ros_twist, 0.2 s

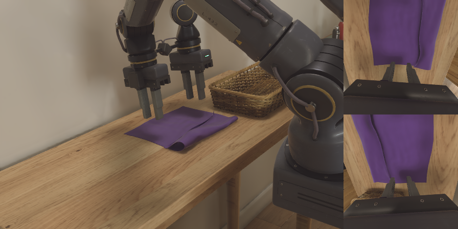R 497 -29 63, -14 0 -99, 99 -1 -14, 30. L 499 145 65, -14 0 -99, -99 1 14, 30. Base. Camera -180 867 452, 60 -71 -37, -77 -63 -5

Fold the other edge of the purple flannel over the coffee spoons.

right_twist: {linear: {x: 0.192, y: -0.002, z: 0.020}, angular: {x: 0.01, y: -0.35, z: 0.00}}
right_gripper: {position: 0.030}
left_twist: {linear: {x: 0.192, y: 0.000, z: 0.021}, angular: {x: 0.00, y: -0.35, z: 0.00}}
left_gripper: {position: 0.030}
cmd_vel: {linear: {x: 0.000, y: 0.000}, angular: {z: 0.00}}
